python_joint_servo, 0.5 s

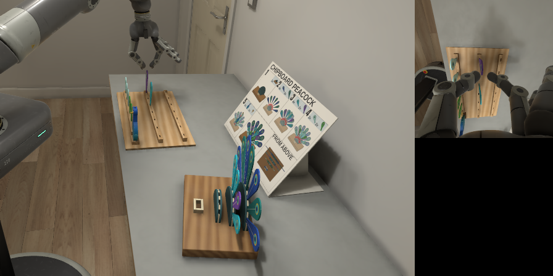R joints -73 62 22 45 -51 87 38, 194 752 154, 10 5 -99, 88 47 12, 14, tips 0 -20 176, 30 125 156, 0 18 178, -30 123 159. Torso joints 752. Base. Camera 672 -567 694, -12 84 -53, 97 21 11
arm.servo_j([-1.283, 1.076, 0.384, 0.787, -0.897, 1.512, 0.660])
arm.gripper.move(0.014)
arm.move_thumb(0.000, -0.020, 0.176)
arm.move_index(0.030, 0.125, 0.156)
arm.move_middle(0.000, 0.018, 0.178)
arm.move_ring(-0.030, 0.123, 0.159)
torso.move(0.752)
base.move(0.000, 0.000, 0.000)

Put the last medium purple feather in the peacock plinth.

arm.servo_j([-1.273, 1.098, 0.391, 0.811, -0.883, 1.454, 0.682])
arm.gripper.move(0.013)
arm.move_thumb(0.000, -0.018, 0.176)
arm.move_index(0.030, 0.125, 0.157)
arm.move_middle(0.000, 0.016, 0.178)
arm.move_ring(-0.030, 0.126, 0.156)
